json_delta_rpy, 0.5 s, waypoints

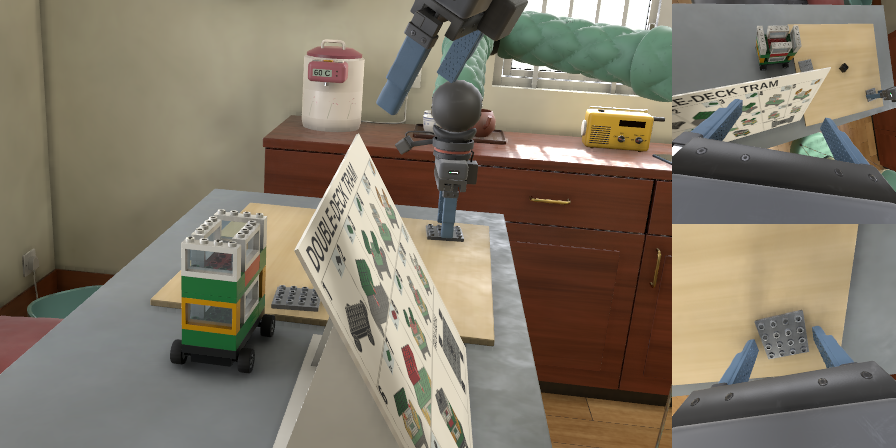R 569 -251 32, 0 0 -100, -22 -98 0, 77. L 789 305 349, 26 -42 -87, -67 -73 16, 110. Base. Camera 997 1031 440, -17 -94 -30, -99 16 5

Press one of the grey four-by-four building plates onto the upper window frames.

{"right": {"position": {"x": -0.1, "y": -0.2, "z": -8.8}, "rotation": {"roll": 0.0, "pitch": -0.1, "yaw": 0.0}, "grip": 0.45}, "left": {"position": {"x": -0.2, "y": 0.1, "z": 0.2}}}
